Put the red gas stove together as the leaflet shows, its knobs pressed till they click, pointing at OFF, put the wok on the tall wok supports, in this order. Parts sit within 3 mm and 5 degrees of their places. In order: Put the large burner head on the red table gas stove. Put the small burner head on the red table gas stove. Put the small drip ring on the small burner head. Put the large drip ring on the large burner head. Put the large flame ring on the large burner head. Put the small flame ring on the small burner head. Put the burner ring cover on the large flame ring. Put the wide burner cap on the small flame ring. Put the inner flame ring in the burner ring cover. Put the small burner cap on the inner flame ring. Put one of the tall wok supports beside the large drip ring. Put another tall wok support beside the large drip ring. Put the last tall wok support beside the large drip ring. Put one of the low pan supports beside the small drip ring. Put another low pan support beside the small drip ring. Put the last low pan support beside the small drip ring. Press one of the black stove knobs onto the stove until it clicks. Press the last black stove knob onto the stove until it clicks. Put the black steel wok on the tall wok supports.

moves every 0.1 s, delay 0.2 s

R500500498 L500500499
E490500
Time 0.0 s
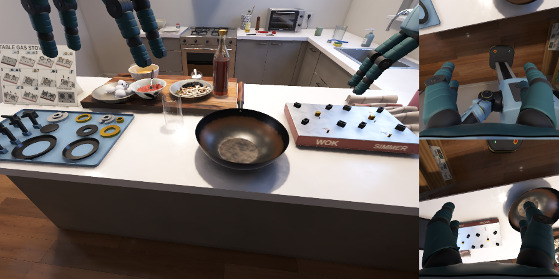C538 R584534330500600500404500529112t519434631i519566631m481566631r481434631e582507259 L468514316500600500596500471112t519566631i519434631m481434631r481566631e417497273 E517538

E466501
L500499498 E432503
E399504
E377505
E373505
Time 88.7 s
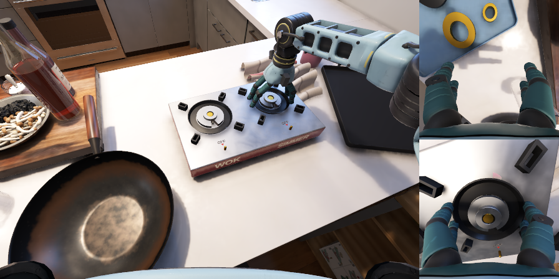C555 R553613372501600499599499511112t518433631i519564631m481566631r481434631e582544303 L329602259500600500512500599112t519566631i519433631m481434631r481567631e383546204 E500555

Rt500499500i500501500m500501500r500499500 L487500487m500512500r500487500
Rt500497499i500503499m500503499r500497499 L477501479500497500500t500490499i500511499m500511500r500489500
Rt500495498i500505498m500505498r500496498 L468504473500494500500t500496500i500506501m500507501r500493501
R501499499t500495497i500506497m500506497r500495497 L462510468500485500500t500483501i500525501m500526501r500474501
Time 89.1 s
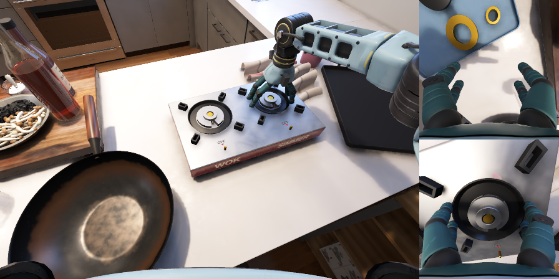C555 R553613372501600499599499511112t519432630i519566631m481567630r481432630e581544303 L327602257500600500512500599094t519555632i519445631m481445631r481554631e383546204 E500555

R501497499t500497498i500505497m500504498r500497498 L460517466500476500500t500495501i500508501m500507501r500492501
R501489499t500500499 L465524470500472501500t500484499i500524498m500523498r500476498e491510517
R501480498500502500500i500501499 L473529476499472501500t500507498i500490498m500489498r500512498e492512517
R502467497500511500500 L483528484499479502500t500508499r500513499e494512511
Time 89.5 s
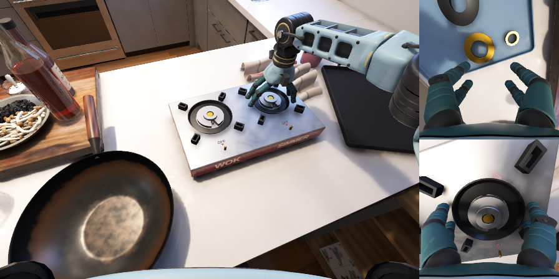C555 R553613372501600499599499511112t519427627i519571628m481572628r481428628e581544303 L315606247501600501495500600067t519544632i519460633m481461633r481539632e381546208 E500555

R503457496500521500500 L491525491499486501500i500484499
R505447491500531501500 L497516495t500504500
R507443485501538501500 L499508497500496501500
R510445476501540501500
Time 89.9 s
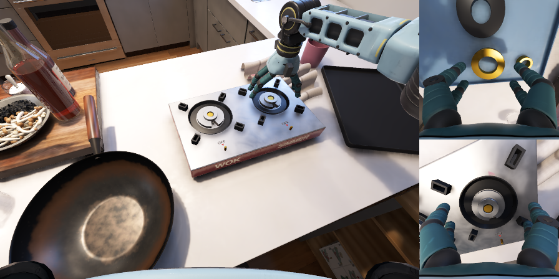C555 R553601371501600499600499493112t519428627i519572628m481573628r481428628e583538301 L309616242501600500472500596082t519550631i519451631m481451631r481549631e379551213 E500555

R513452468501539500500
R516463462501529501500
R517474460502518502500
R516485464502509502500
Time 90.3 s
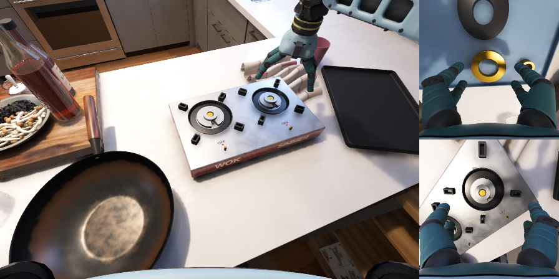C555 R556586365500600501590500457112t519428627i519572628m481573628r481428628e590531297 L309617242500600500470500596084t519550631i519450631m481450631r481550631e379551213 E500555

R513492470501504502500
R509497481
L501500500
R502500496
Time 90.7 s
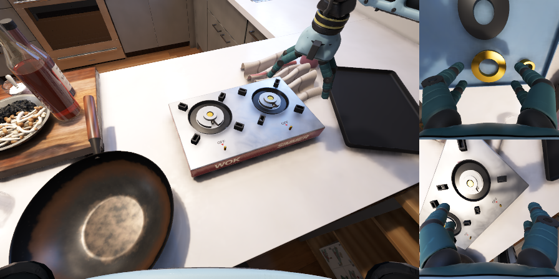C555 R560581354498600504584503446112t519428627i519572628m481573628r481428628e603527287 L308617242500600500470500596084t519550631i519450631m481450631r481550631e378551213 E500555

hold
hold
hold
hold
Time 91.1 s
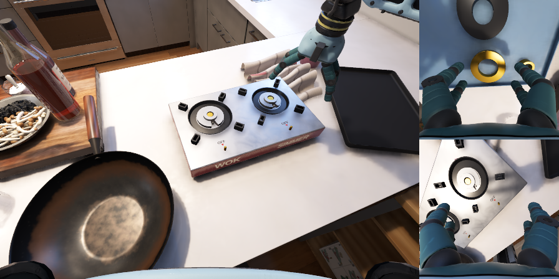C555 R561581353498600503584503447112t519428627i519572628m481573628r481428628e603528286 L309617243500600500470500596084t519550631i519450631m481450631r481550631e379551213 E500555

L502503499
L502508498
L503514498
L504518498500501500500
L503519499
L502518499
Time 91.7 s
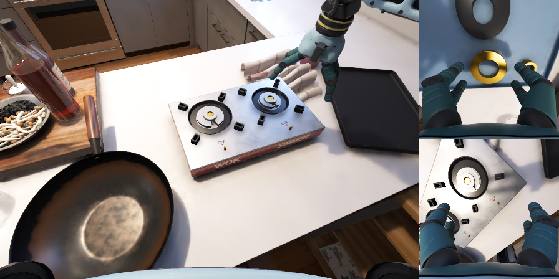C555 R561581353498600503584503447112t519428627i519572628m481573628r481428628e603528286 L309620242500600500470500596084t519550631i519450631m481450631r481550631e379552213 E500555

L501514499
L501511499
hold
hold
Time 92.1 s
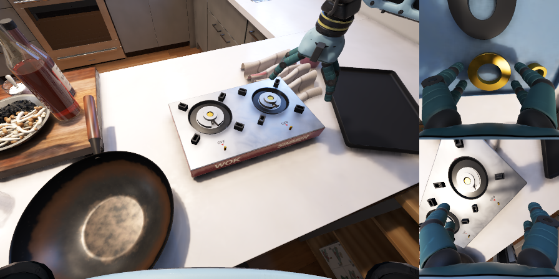C555 R561581353498600503584503447112t519428627i519572628m481573628r481428628e603528286 L309625242500600500471500596084t519550631i519450631m481450631r481550631e378553213 E500555

hold
hold
Lt500495500i500505500m500506500r500496500
hold
Lt500495500i500505500
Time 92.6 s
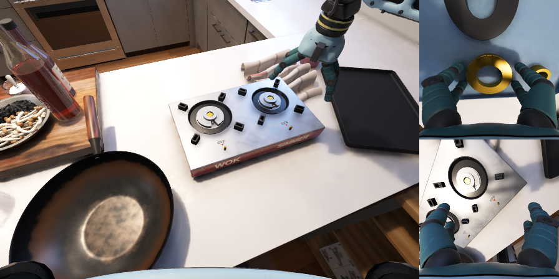C555 R561581353498600503584503447112t519428627i519572628m481573628r481428628e603528286 L309627242500600500471500596084t519550631i519450631m481450631r481550631e378554214 E500555

Lt500495500i500505500m500506500r500495500
Lt500495500i500505500m500506500r500495500
Lt500495500i500505500r500495500
Lt500495500i500505500m500505500r500495500
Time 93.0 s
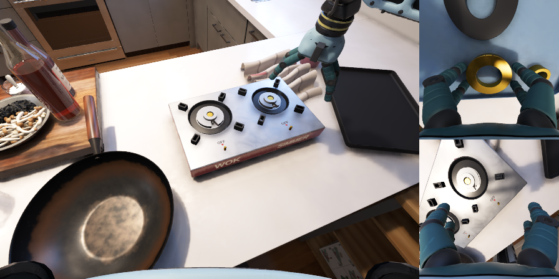C555 R561581353498600503584503447112t519428627i519572628m481573628r481428628e603528286 L309627242500600500471500596073t519544631i519455631m481456631r481548631e378554214 E500555

Lt500495500i500505500m500505500r500495500
Lt499500500i500505500m500501500r500495500
Li500505500r500495500
Li500500501r500495500
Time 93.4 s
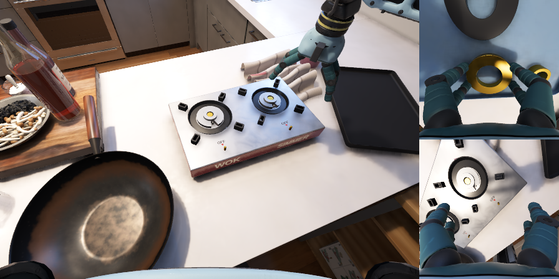C555 R561581353498600503584503447112t519428627i519572628m481573628r481428628e603528286 L309627242500600500471500596064t519540631i519460631m481460631r481544631e378554214 E500555

Lr500495500
Lt500495500i500507500m500507500r500494500
Lt501488499i500518498m500518498r500484499
Lt501482498i500529494m500528495r500474496
